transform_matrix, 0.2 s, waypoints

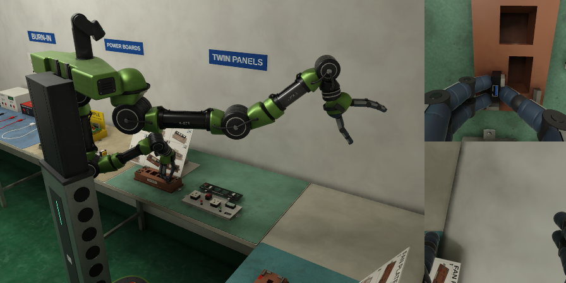R 597 -841 1366, 52 -63 -58, 37 -45 81, 126, tips 0 -75 146, 12 73 146, -12 74 147. L 394 47 889, -4 3 -100, 99 15 -4, 7, tips 0 12 145, 12 -12 147, -12 -11 146. Base. Camera -551 -1365 1831, 61 68 -41, 74 -67 -2
right matrix: 0.769 0.372 0.520 0.597 0.639 -0.448 -0.626 -0.841 0.000 0.813 -0.582 1.366; gripper: 0.126; thumb: 0.000 -0.075 0.146; index: 0.012 0.073 0.146; middle: -0.012 0.074 0.147
left matrix: -0.147 0.988 -0.040 0.394 0.989 0.148 0.026 0.047 0.032 -0.036 -0.999 0.889; gripper: 0.007; thumb: 0.000 0.012 0.145; index: 0.012 -0.012 0.147; middle: -0.012 -0.011 0.146
base: 0.000 0.000 0.000

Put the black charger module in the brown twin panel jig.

right matrix: 0.766 0.378 0.520 0.597 0.643 -0.450 -0.620 -0.841 0.000 0.809 -0.588 1.366; index: 0.012 0.074 0.146
left matrix: -0.148 0.988 -0.040 0.395 0.988 0.149 0.026 0.046 0.032 -0.035 -0.999 0.889; gripper: 0.005; thumb: 0.000 0.013 0.145; index: 0.012 -0.013 0.147; middle: -0.012 -0.012 0.146
base: 0.000 0.001 -0.001
